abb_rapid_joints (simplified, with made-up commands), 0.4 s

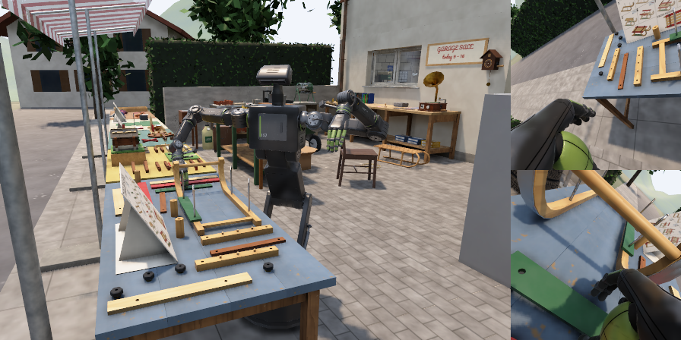R joints 69 100 -103 107 126 -33 -68, 316 -436 28, 1 1 -100, 71 70 2, 57, tips 15 11 124, 24 83 125, 7 83 125, -10 40 66, -21 39 59. L joints 16 83 17 121 86 -89 25, 382 384 311, 0 0 -100, -100 9 0, 96, tips 15 12 123, 21 -106 124, 4 -106 125, -13 -107 122, -28 -104 102. Torso joints 454. Base. Camera 1860 657 592, -89 -38 -25, -39 92 0
T_ROB_R: MoveAbsJ [69.3,100.3,-102.6,106.5,126.2,-32.9,-68.4], v10, fine, tool0;
T_ROB_R: g_MoveTo 57.4;
T_ROB_R: Set_thumb [15.1,10.6,124.0];
T_ROB_R: Set_index [23.8,82.8,125.1];
T_ROB_R: Set_middle [6.7,83.3,124.9];
T_ROB_R: Set_ring [-9.8,39.9,65.9];
T_ROB_R: Set_little [-21.1,39.0,59.2];
T_ROB_L: MoveAbsJ [16.3,83.2,17.4,121.5,85.6,-88.9,25.5], v10, fine, tool0;
T_ROB_L: g_MoveTo 96.0;
T_ROB_L: Set_thumb [15.1,12.0,123.1];
T_ROB_L: Set_index [21.1,-105.7,124.2];
T_ROB_L: Set_middle [4.0,-106.2,125.3];
T_ROB_L: Set_ring [-12.5,-106.9,121.5];
T_ROB_L: Set_little [-28.1,-104.4,102.2];
Set_torso [454.4];
Set_base [0.0,0.0,0.0];

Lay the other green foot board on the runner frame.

T_ROB_R: MoveAbsJ [68.8,98.6,-105.1,104.8,129.0,-30.4,-72.1], v40, fine, tool0;
T_ROB_R: g_MoveTo 57.8;
T_ROB_R: Set_thumb [15.3,10.7,123.8];
T_ROB_R: Set_index [23.7,83.2,125.3];
T_ROB_R: Set_middle [6.8,84.1,124.9];
T_ROB_R: Set_little [-20.8,39.1,59.4];
T_ROB_L: MoveAbsJ [16.3,83.5,17.1,121.5,85.7,-88.7,25.6], v10, fine, tool0;
Set_base [0.1,0.0,0.0];
